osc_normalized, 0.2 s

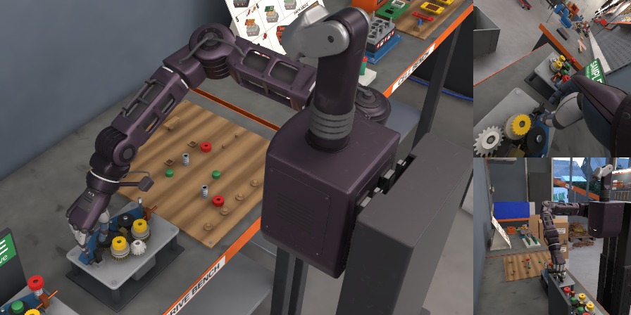R 420 184 1008, 0 0 -100, 0 100 0, 15, tips 13 20 105, 13 59 106, 5 36 58, -8 34 52, -18 33 46. Base. Camera -275 717 1990, 42 -61 -67, -81 -59 3

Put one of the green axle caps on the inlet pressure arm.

[0.065, -0.211, 0.080, 0.000, -0.002, -0.030, 0.66, 0.000, 0.000, 0.000, 0.001, -0.006, -0.001, 0.000, 0.000, 0.000, 0.000, -0.002, 0.007, 0.000, -0.001, 0.015, 0.000, 0.000, 0.000]
